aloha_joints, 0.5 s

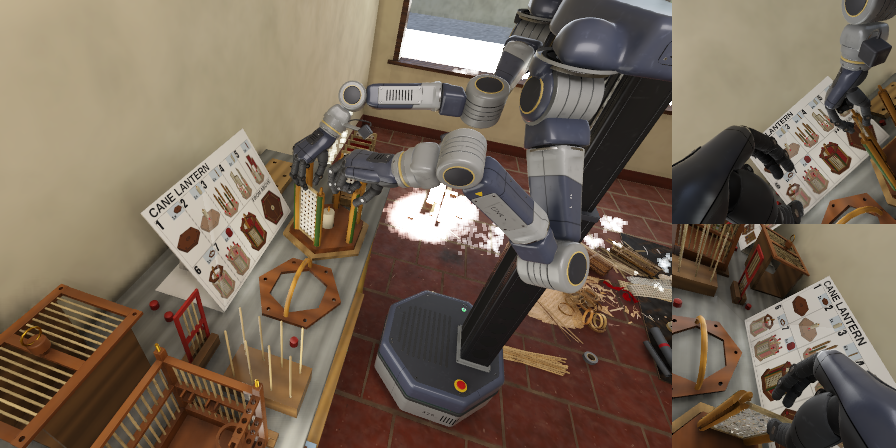R joints -66 74 86 53 -47 -54 -49, 558 218 219, 2 0 -100, 64 77 1, 19, tips 15 30 124, 24 64 126, 7 64 125, -10 41 64, -22 39 58. L joints 109 38 -66 120 71 -74 -23, 419 387 337, 35 -9 -93, -91 19 -37, 31, tips 15 -24 124, 24 -70 126, 6 -70 125, -10 -40 66, -21 -39 59. Torso joints 722. Base. Camera 307 938 735, 17 -74 -65, -95 -30 9
[1.899, 0.657, -1.147, 2.100, 1.231, -1.293, -0.406, 0.32, 0.015, -0.024, 0.124, 0.024, -0.070, 0.126, 0.006, -0.070, 0.125, -0.010, -0.040, 0.066, -0.021, -0.039, 0.059, -1.148, 1.296, 1.504, 0.932, -0.827, -0.946, -0.861, 0.20, 0.015, 0.030, 0.124, 0.024, 0.064, 0.126, 0.007, 0.064, 0.125, -0.010, 0.041, 0.064, -0.022, 0.039, 0.058, 0.722, 0.000, 0.000, 0.000]

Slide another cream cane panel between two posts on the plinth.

[1.896, 0.662, -1.144, 2.100, 1.233, -1.294, -0.401, 0.32, 0.015, -0.024, 0.124, 0.024, -0.069, 0.126, 0.006, -0.070, 0.125, -0.010, -0.041, 0.066, -0.021, -0.039, 0.059, -1.166, 1.399, 1.474, 0.991, -0.906, -1.047, -0.838, 0.20, 0.015, 0.030, 0.124, 0.024, 0.064, 0.125, 0.007, 0.064, 0.125, -0.010, 0.040, 0.065, -0.021, 0.039, 0.059, 0.720, 0.000, 0.000, 0.000]
